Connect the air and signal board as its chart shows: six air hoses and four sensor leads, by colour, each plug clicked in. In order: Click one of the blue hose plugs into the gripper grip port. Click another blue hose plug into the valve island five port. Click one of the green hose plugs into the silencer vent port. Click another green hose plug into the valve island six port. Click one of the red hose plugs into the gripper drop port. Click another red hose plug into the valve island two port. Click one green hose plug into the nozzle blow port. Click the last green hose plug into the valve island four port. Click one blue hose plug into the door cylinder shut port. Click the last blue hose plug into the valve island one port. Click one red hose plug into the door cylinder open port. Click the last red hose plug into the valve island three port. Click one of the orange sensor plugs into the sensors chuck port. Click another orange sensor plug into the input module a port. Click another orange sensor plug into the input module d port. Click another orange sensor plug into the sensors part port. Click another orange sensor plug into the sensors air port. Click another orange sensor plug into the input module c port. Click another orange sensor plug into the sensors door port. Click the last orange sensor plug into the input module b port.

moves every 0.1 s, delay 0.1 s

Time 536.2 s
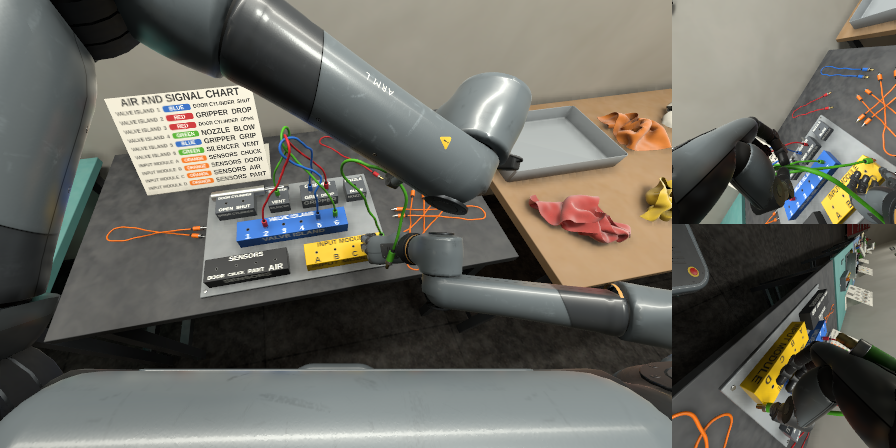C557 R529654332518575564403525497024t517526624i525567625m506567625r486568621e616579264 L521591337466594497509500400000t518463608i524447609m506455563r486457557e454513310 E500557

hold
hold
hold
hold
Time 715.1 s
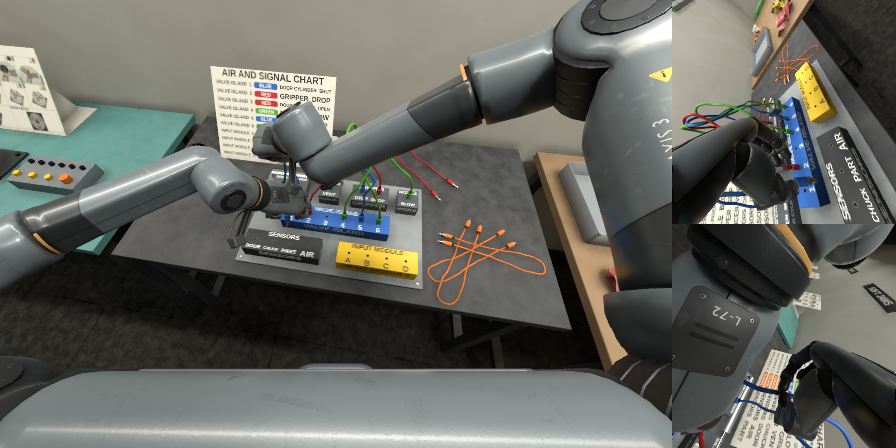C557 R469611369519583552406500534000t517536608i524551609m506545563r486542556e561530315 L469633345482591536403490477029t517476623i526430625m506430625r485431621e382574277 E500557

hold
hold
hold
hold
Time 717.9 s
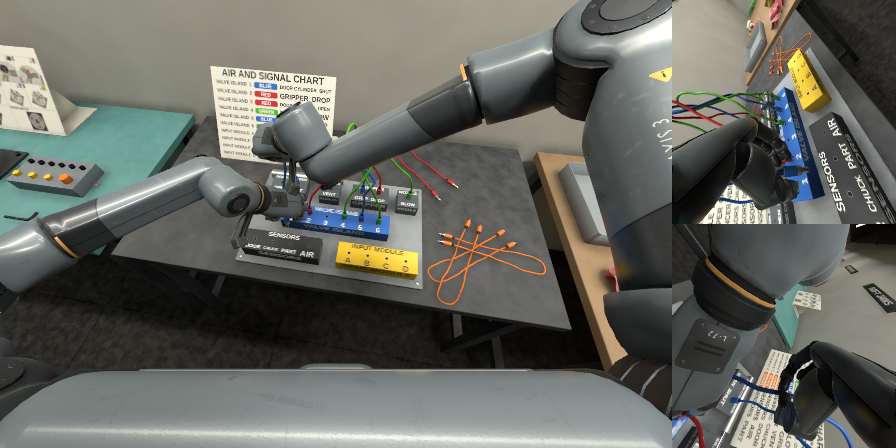C557 R469611369519583552406500534000t517536608i524551609m506545563r486542556e561530315 L466642350480591537403488477029t517476623i526430625m506430625r485431621e384578277 E500557

Lt500495500i499505500m500505500r500504500
hold
Lt500495500i499506500m500505500r500504500
Lt500496500i499506500m500505500r500504500
Lt500496500i499506500m500505500r500504500
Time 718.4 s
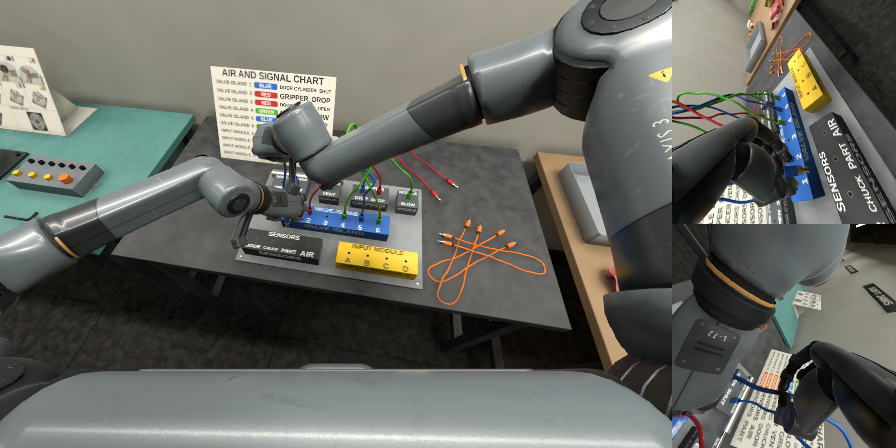C557 R469611369519583552406500534000t517536608i524551609m506545563r486542556e561530315 L466642350480591537403488477019t517471623i525436625m506435625r486435621e384578277 E500557

Li499506500m500505500r500504500
Lt500496500i499506500m500505500r500504500
Lt500496500i499506500m500505500r500504500
Lt500501500i499507500m500501500r500504500
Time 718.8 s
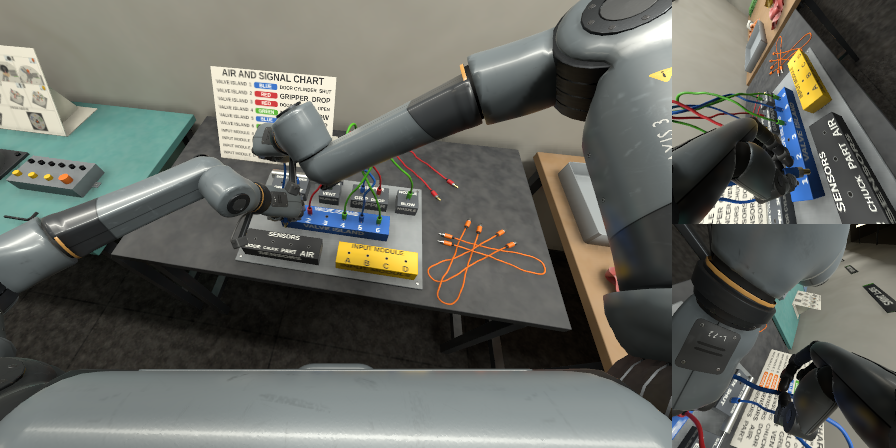C557 R469611369519583552406500534000t517536608i524551609m506545563r486542556e561530315 L466642350480591537403488477009t517468624i524443625m506441625r486439621e384578277 E500557

Lt501487496i499508497m500504498r501508500
Lt503473489i499514493m500508496
Lt504470487i499513492m500508495
Lt502484494i499508496m500506498r500504500
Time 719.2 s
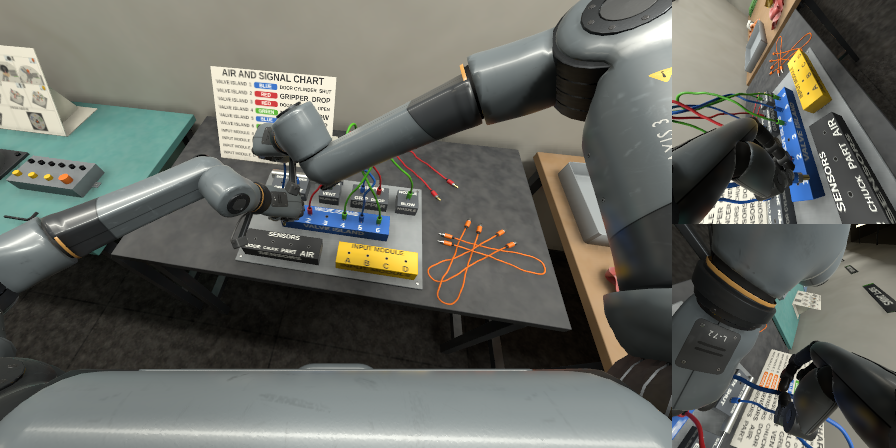C557 R469611369519583552406500534000t517536608i524551609m506545563r486542556e561530315 L466642350480591537403488477000t517458621i524449623m506446623r487447621e384578277 E500557

Lt503489496
Lt501507503i500499501m500497502
Lt501503503i500502501m500501502r500503500
Li500503501m500502502
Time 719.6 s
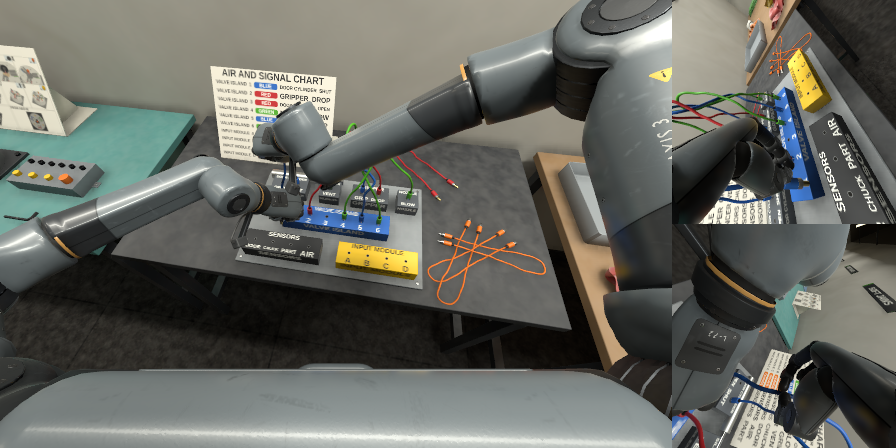C557 R469611369519583552406500534000t517536608i524551609m506545563r486542556e561530315 L466642350480591537403488477000t517459622i524448624m506447623r487450621e384578277 E500557

Lt500498501i500505499
Lt500496500m500505500
Lt500494500
Lt501493500
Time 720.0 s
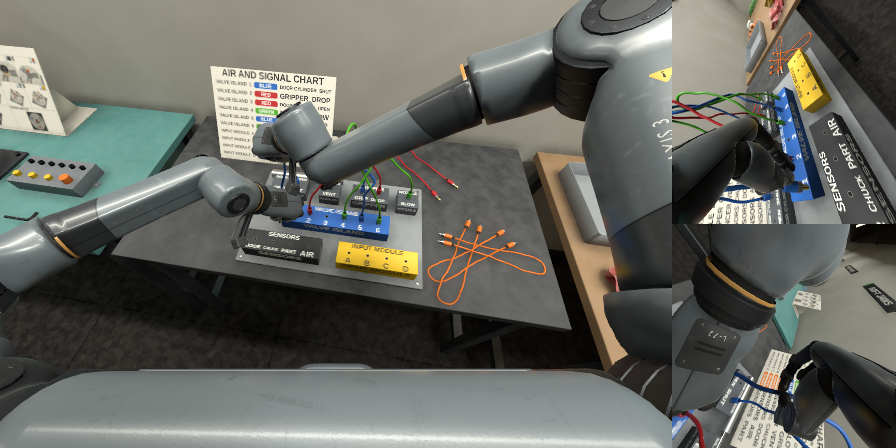C557 R469611369519583552406500534000t517536608i524551609m506545563r486542556e561530315 L466642350480591537403488477000t516462624i524451624m506450625r487452621e384578277 E500557

Lt502489497i500505498m500503498
Lt504475490i499513495m500508496
Lt506462480i498520490m500512493
Lt507459477i498523488m500513493
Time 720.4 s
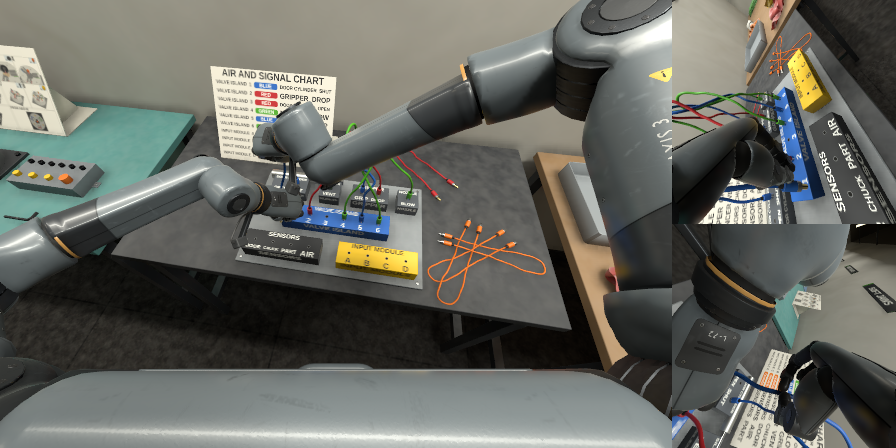C557 R469611369519583552406500534000t517536608i524551609m506545563r486542556e561530315 L466642350480591537403488477000t515459624i524452624m506451625r487452621e384578277 E500557

Li498523488
hold
Lt508463479
hold
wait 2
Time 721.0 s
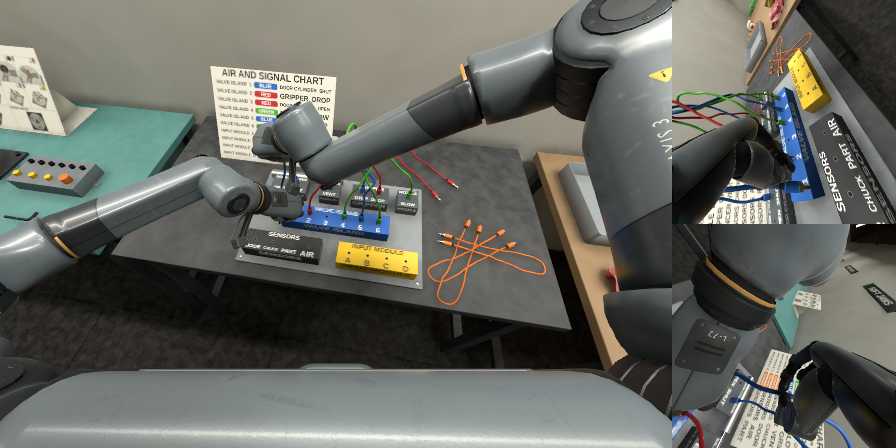C557 R469611369519583552406500534000t517536608i524551609m506545563r486542556e561530315 L466642350480591537403488477000t514456623i524452624m506451625r487452621e384578277 E500557

hold
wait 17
L501495498t508464480i498521489m500513493
L502491496t506477488i499510495m500504496r499494501
L502489495t503502498i501492500m500491500r499486501
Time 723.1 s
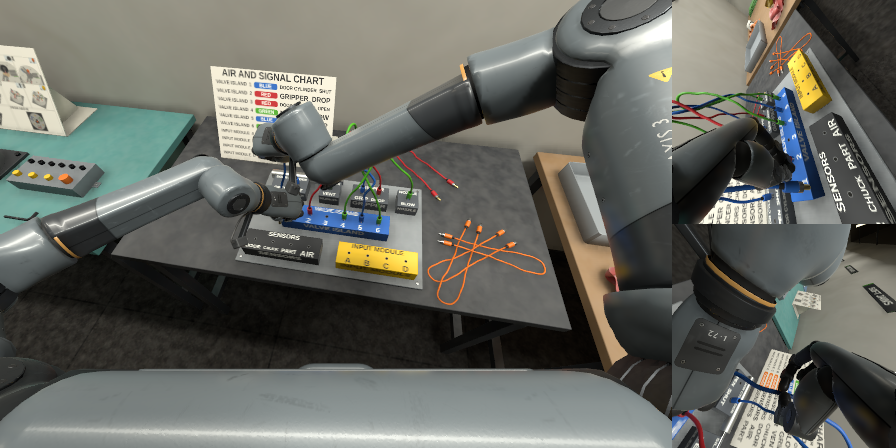C557 R469611369519583552406500534000t517536608i524551609m506545563r486542556e561530315 L466641349480591537403488477000t514456623i524452624m506451625r487452621e384577277 E500557

L502489495t502519501i501486500m500483500r498482501
L502491497t502520501i501484501m500486500r499488499
L502494498t501516501i501486500m500488499r499492499
L501497499i501492500m500494499r500495499
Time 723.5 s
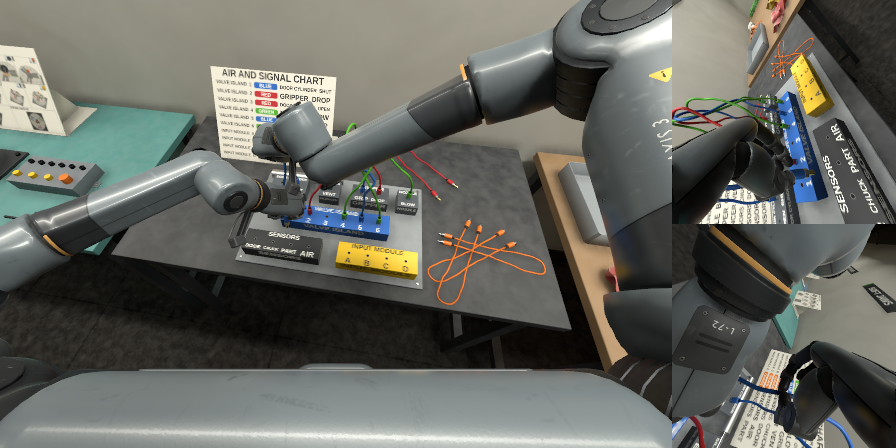C557 R469611369519583552406500534000t517536608i524551609m506545563r486542556e561530315 L467637347480591538403488477014t517469624i525439625m506437625r486436622e383576277 E500557

hold
hold
hold
hold
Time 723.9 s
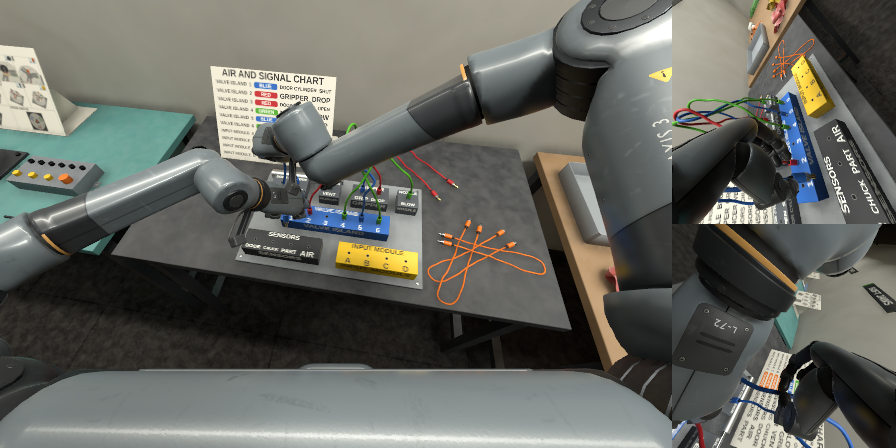C557 R469611369519583552406500534000t517536608i524551609m506545563r486542556e561530315 L467636347480591537403488477027t517475623i525432625m506431624r485431621e383576277 E500557

hold
hold
hold
hold
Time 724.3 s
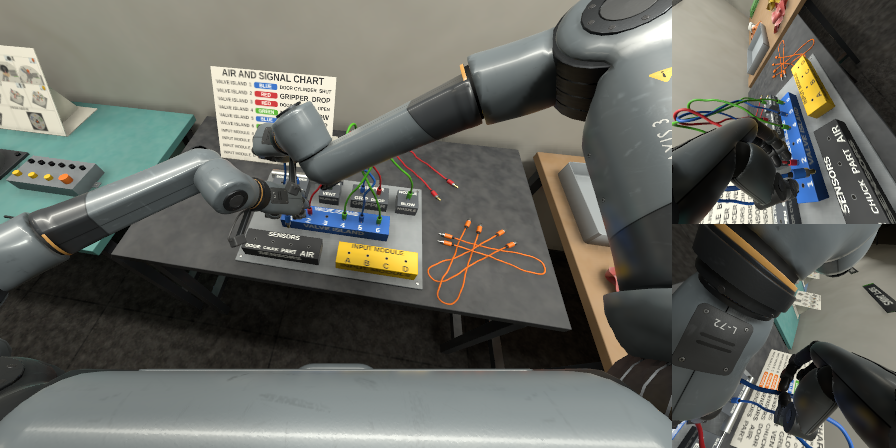C557 R469611369519583552406500534000t517536608i524551609m506545563r486542556e561530315 L467636347480591537403488478027t517475623i525431625m506431624r485431621e383576277 E500557

hold
hold
hold
hold
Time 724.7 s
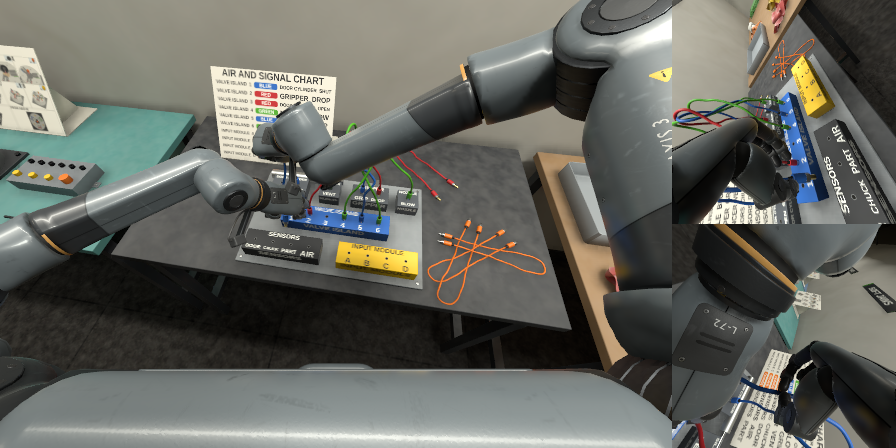C557 R469611369519583552406500534000t517536608i524551609m506545563r486542556e561530315 L467636347480591537403488478027t517475623i525431625m506431624r485431621e383576277 E500557

hold
hold
hold
hold
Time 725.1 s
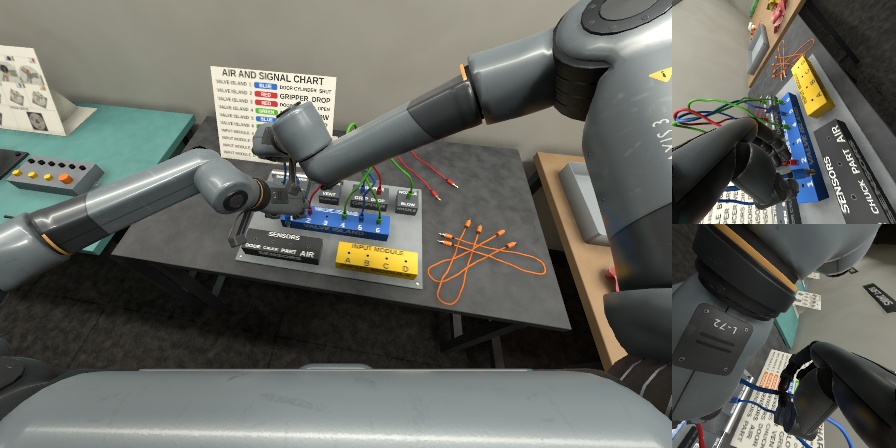C557 R469611369519583552406500534000t517536608i524551609m506545563r486542556e561530315 L467636347480591537403488478027t517475623i525431625m506431624r485431621e383576277 E500557

hold
hold
hold
hold
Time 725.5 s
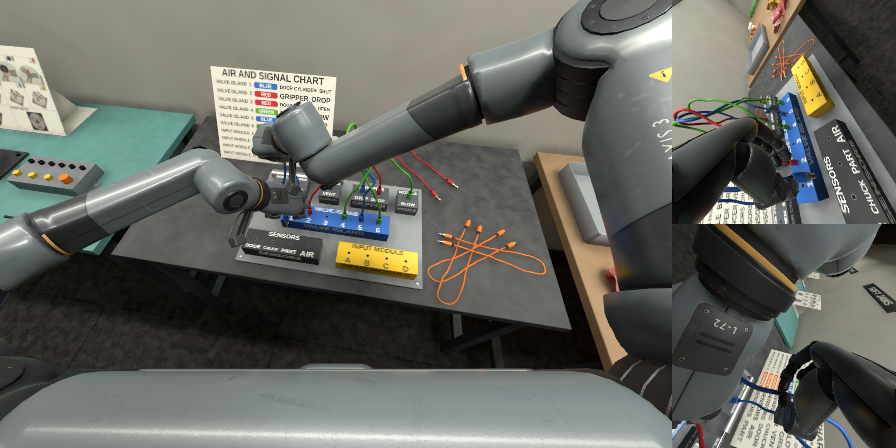C557 R469611369519583552406500534000t517536608i524551609m506545563r486542556e561530315 L467636347480591537403488478027t517475623i525431625m506431624r485431621e383576277 E500557

hold
hold
hold
hold
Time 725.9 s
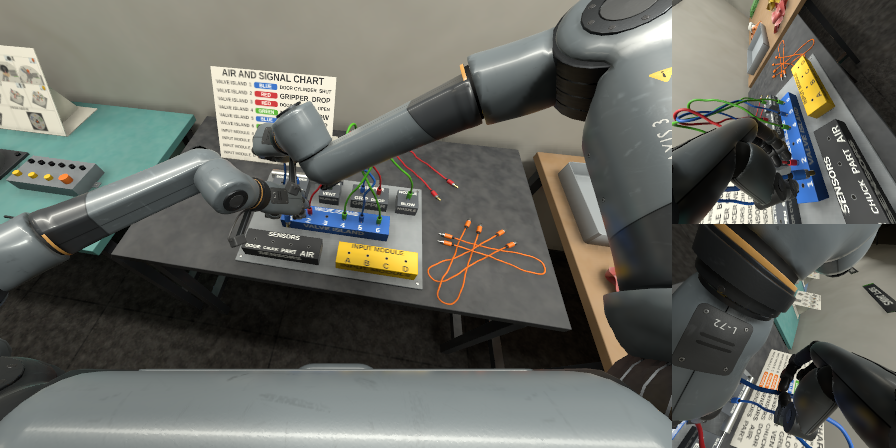C557 R469611369519583552406500534000t517536608i524551609m506545563r486542556e561530315 L467636347480591537403488478027t517475623i525431625m506431624r485431621e383576277 E500557

hold
hold
hold
hold
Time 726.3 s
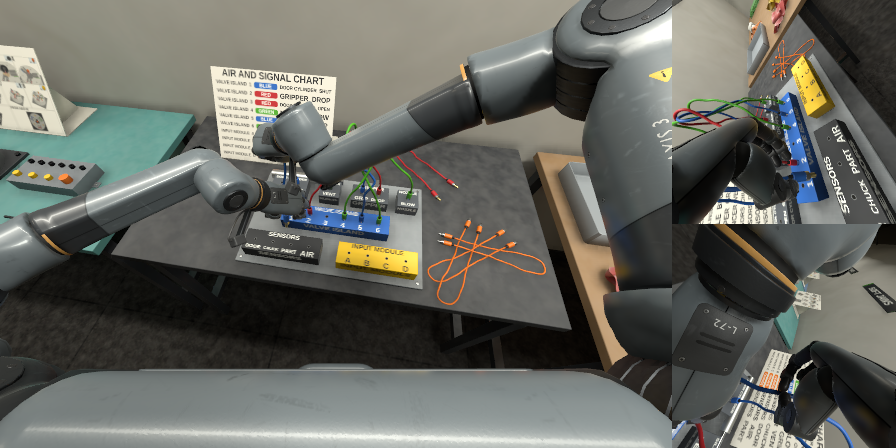C557 R469611369519583552406500534000t517536608i524551609m506545563r486542556e561530315 L467636347480591537403488478027t517475623i525431625m506431624r485431621e383576277 E500557

hold
hold
hold
hold
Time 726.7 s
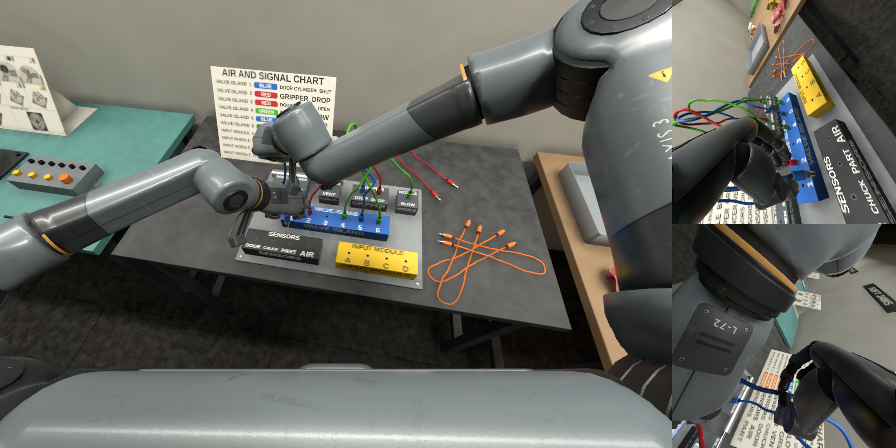C557 R469611369519583552406500534000t517536608i524551609m506545563r486542556e561530315 L467636347480591537403488478027t517475623i525431625m506431624r485431621e383576277 E500557

hold
hold
L499504503499500500500
L499509505
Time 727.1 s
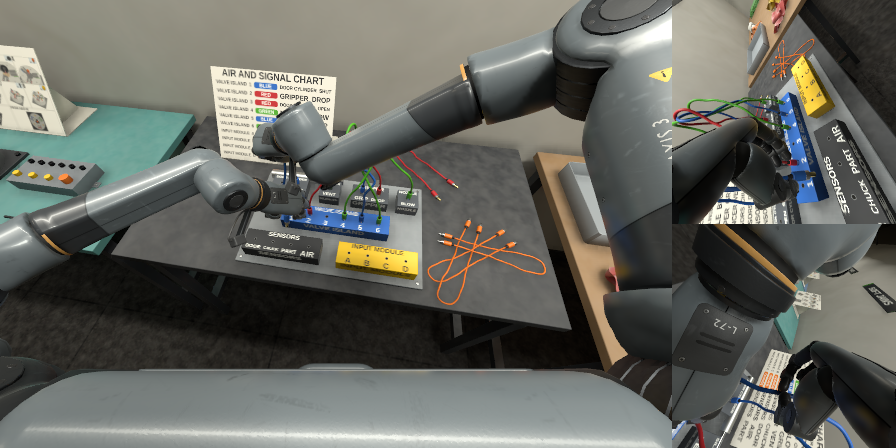C557 R469611369519583552406500534000t517536608i524551609m506545563r486542556e561530315 L467636347480591537403488478027t517475623i525431625m506431624r485431621e383576277 E500557

L498511507499500500500
L498511507498500500500
L499510506
L499510506499500501500
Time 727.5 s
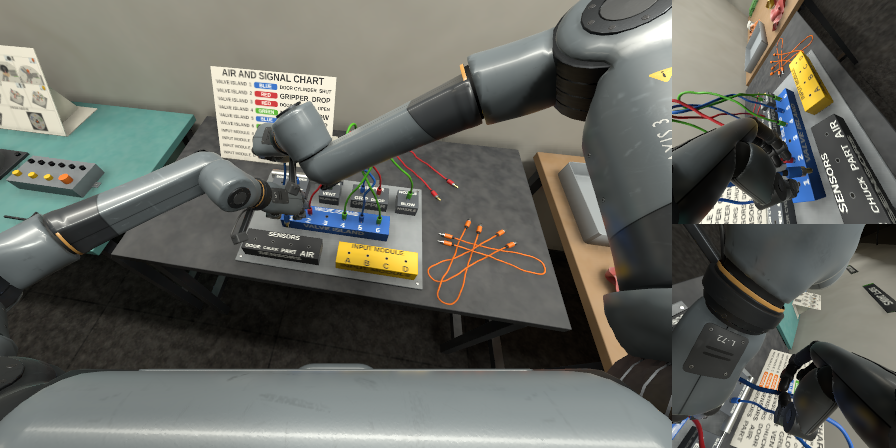C557 R469611369519583552406500534000t517536608i524551609m506545563r486542556e561530315 L467641350480592535403488478027t517475623i525431625m506431624r485431621e385578278 E500557

L499509505499500501500
L499506504499500500500
hold
L500500501
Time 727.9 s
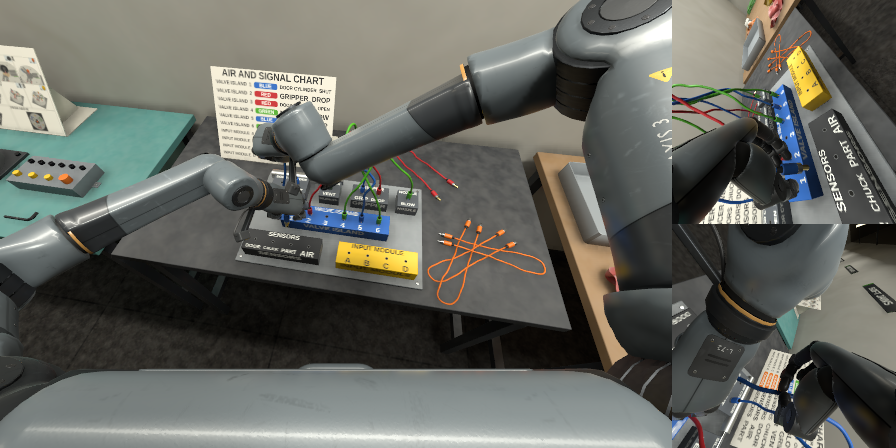C557 R469611369519583552406500534000t517536608i524551609m506545563r486542556e561530315 L466644352480592534403487478027t517475623i525431625m506431624r485431621e386580279 E500557

hold
hold
Lt500497500i500502500m500502500r500503500
Lt500495500i500505500m500504500r500505500
Lt500495500m500504500
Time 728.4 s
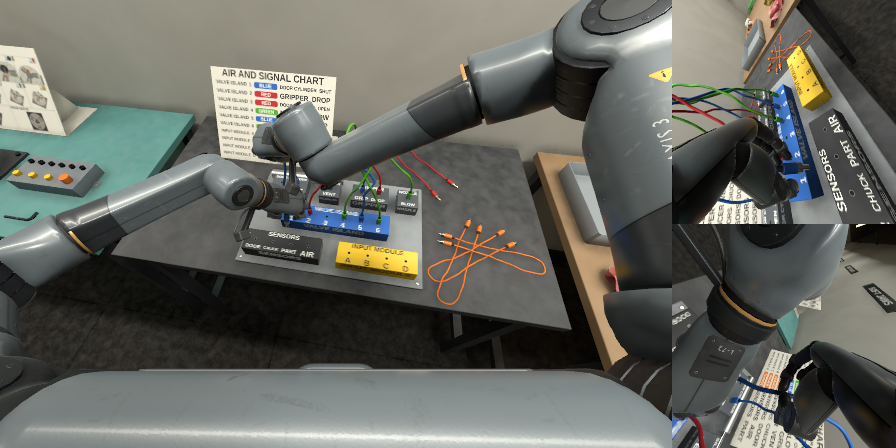C557 R469611369519583552406500534000t517536608i524551609m506545563r486542556e561530315 L466644352480592534403487478025t517474623i525432625m506432624r486432621e386580280 E500557

Lt500496500i500505500m500504500r500505500
Lt500496500i500505500m500504500r500505500
Li500505500m500504500r500505500
Lt500496500i500505500m500504500r500505500
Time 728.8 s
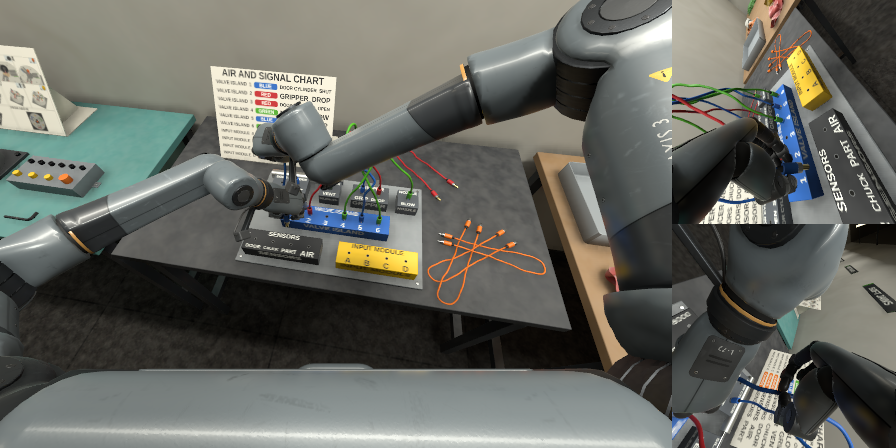C557 R469611369519583552406500534000t517536608i524551609m506545563r486542556e561530315 L466644352480592534403487478014t517469623i525439625m506437624r486439621e386580280 E500557

Lt500496500i500505500m500504500r500505500
Lt500501500i500501500m500504500r500505500
Lm500504500r500505500
Lm500505500r500505500
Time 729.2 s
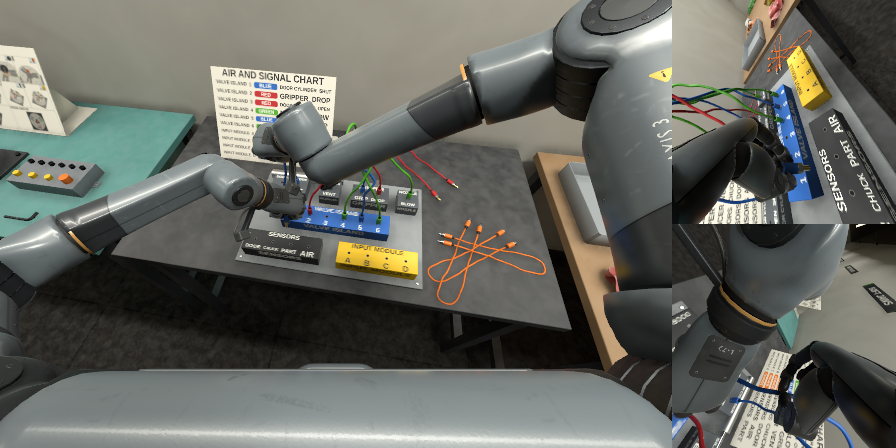C557 R469611369519583552406500534000t517536608i524551609m506545563r486542556e561530315 L466644352480592534403487478010t517468624i525441625m506442624r487445621e386580280 E500557

Lm500505500
Lm500505500
Lt501492498i500505498m500501499
Lt502480494i499512496m500503498
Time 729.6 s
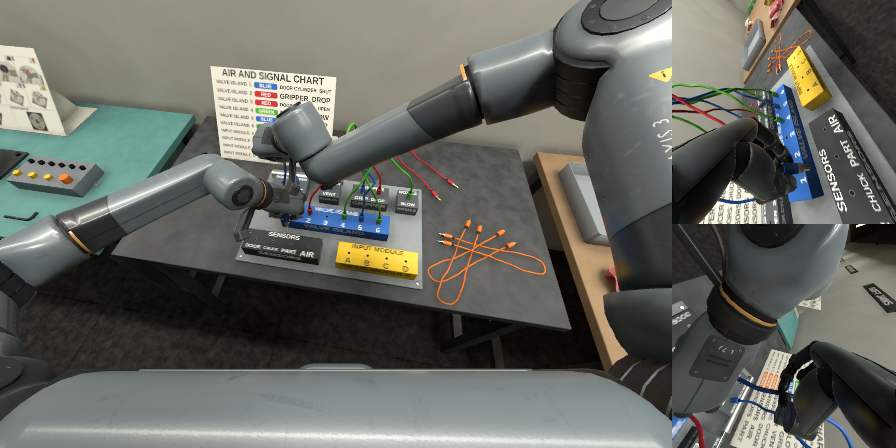C557 R469611369519583552406500534000t517536608i524551609m506545563r486542556e561530315 L466644352480592534403487478008t517469624i525441625m506448624r487449621e386580280 E500557

Lt502480494i499512496r500501500
Lt502485495
Lt501489496i499507497m500503499r500499500
Lt502486494i499510496m500504498r500499500
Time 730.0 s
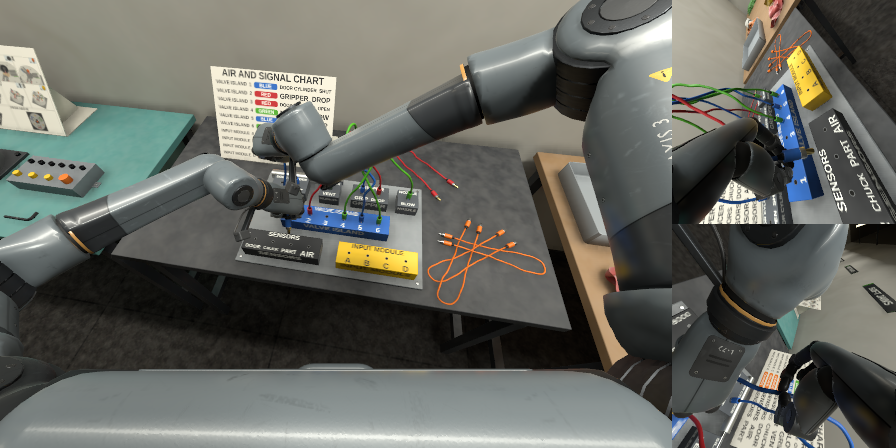C557 R469611369519583552406500534000t517536608i524551609m506545563r486542556e561530315 L466644352480592534403487478000t517457621i524447623m506449623r487449621e386580280 E500557

Lt500504503i500501502m500500502
Lt500503503
Lt500502502i500502500m500500501
Lt501497499i500505498m500501499r500502500
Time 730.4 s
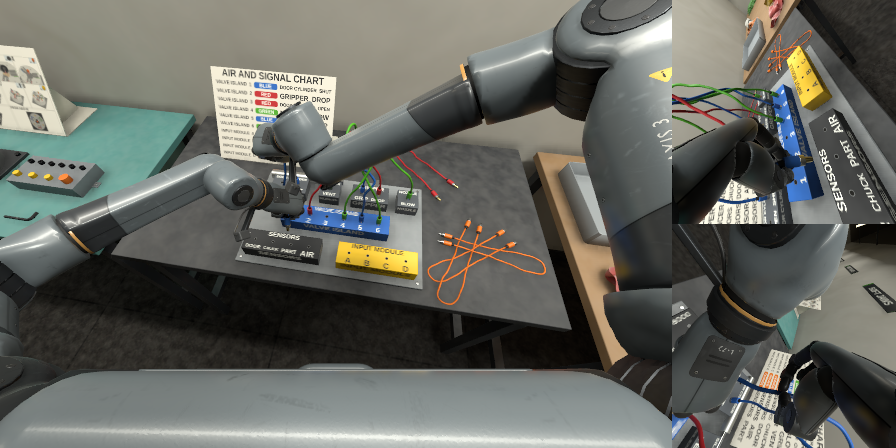C557 R469611369519583552406500534000t517536608i524551609m506545563r486542556e561530315 L466644353480592534403487478000t517460623i524447626m506449625r487448621e386580280 E500557

Lt502487495i499509496m500504498r500504500
Lt502483493i499510496m500505498
Lt502485494m500504498
Li499510496m500504498
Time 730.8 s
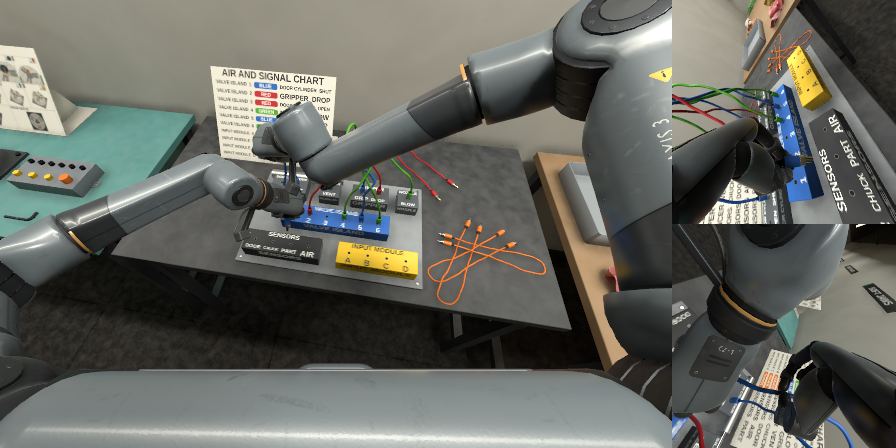C557 R469611369519583552406500534000t517536608i524551609m506545563r486542556e561530315 L466644352480592534403487478000t516458622i524448625m506450624r487452621e386580280 E500557

hold
hold
Lt501493497i500505498m500502499
Lt500499500i500499500m500501500
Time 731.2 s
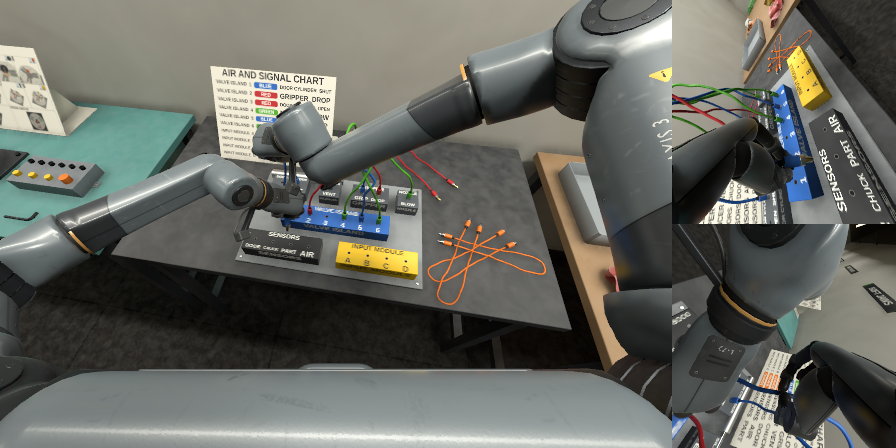C557 R469611369519583552406500534000t517536608i524551609m506545563r486542556e561530315 L466644352480592534403487478000t516457622i524449625m506450624r487452621e386580280 E500557

Lt500501500m500499500r500499500
Lt500501500i500498500m500498500r500498500
Lt500503500i500497500m500495500r500495500
Lt500510501i501491500m500492500r499487500
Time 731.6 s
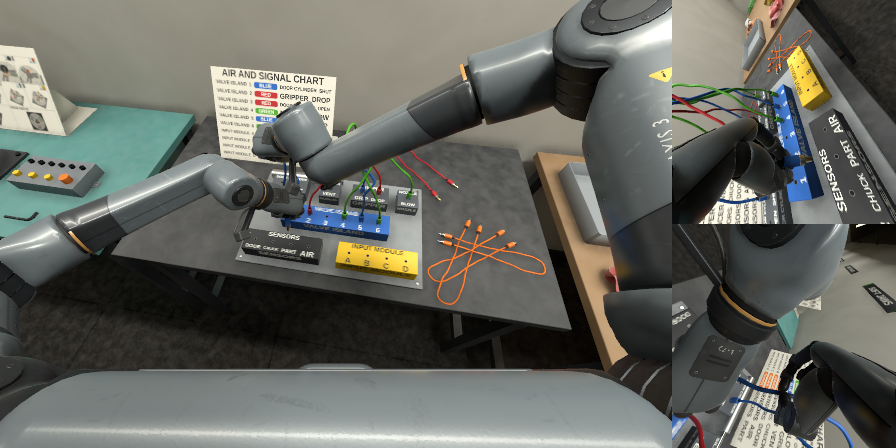C557 R469611369519583552406500534000t517536608i524551609m506545563r486542556e561530315 L466644352480592534403487478000t516459623i524446625m506449624r487451621e386580280 E500557

Lt500514501i501488500m500487500r498482501
Lt501511501m500488501r499487500
Lr499493500
hold
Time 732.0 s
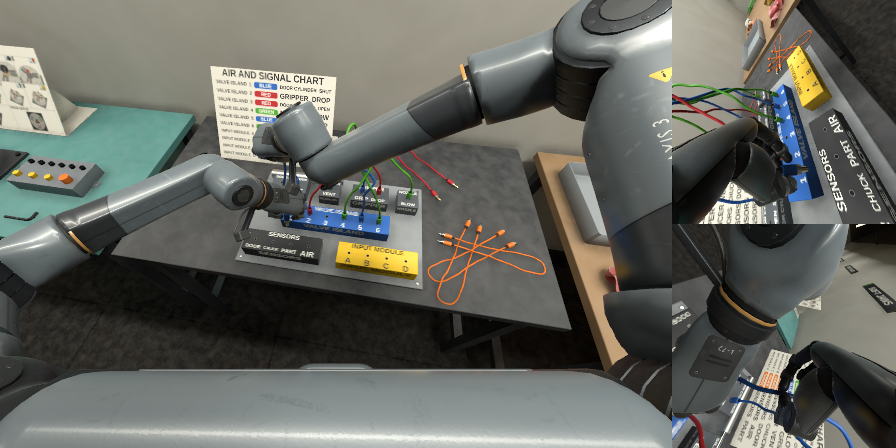C557 R469611369519583552406500534000t517536608i524551609m506545563r486542556e561530315 L466644352480592534403487478020t517472624i525435625m506435625r486435621e386580280 E500557

Li500499500m500499500r500499500
hold
hold
hold
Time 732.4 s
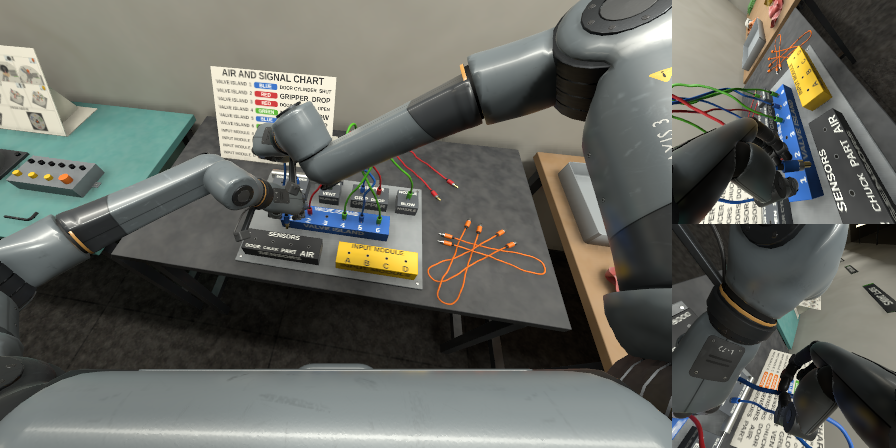C557 R469611369519583552406500534000t517536608i524551609m506545563r486542556e561530315 L466644352480592534403487478022t517473624i525434625m506434625r486433621e386580280 E500557

L500499498
L500497496501500500500
L500496495
hold
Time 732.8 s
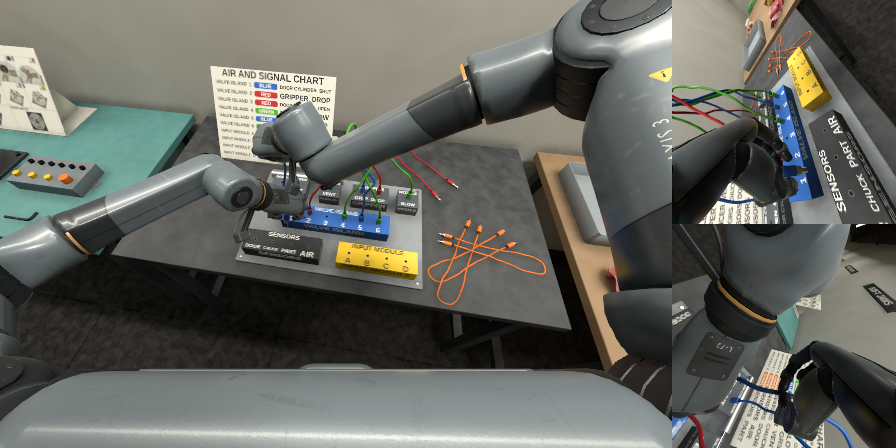C557 R469611369519583552406500534000t517536608i524551609m506545563r486542556e561530315 L466643351480592534403487478023t517473624i525434625m506434625r486433621e386579279 E500557

hold
hold
hold
hold
